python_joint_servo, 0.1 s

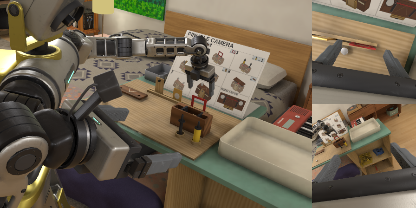R joints -11 61 75 120 -56 90 -6, 291 -366 410, 68 66 -33, 65 -74 -15, 110. L joints 65 57 -54 68 -124 87 55, 544 509 114, 21 26 -94, 76 -65 -1, 91. Torso joints 448. Base. Camera 271 -811 684, 6 89 -44, 100 -3 9
right.servo_j([-0.200, 1.073, 1.315, 2.090, -0.974, 1.577, -0.105])
right.gripper.move(0.110)
left.servo_j([1.126, 0.999, -0.942, 1.194, -2.167, 1.514, 0.952])
left.gripper.move(0.091)
torso.move(0.448)
base.move(0.000, 0.000, 0.000)

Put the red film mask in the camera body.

left.servo_j([1.117, 0.999, -0.943, 1.185, -2.175, 1.492, 0.959])
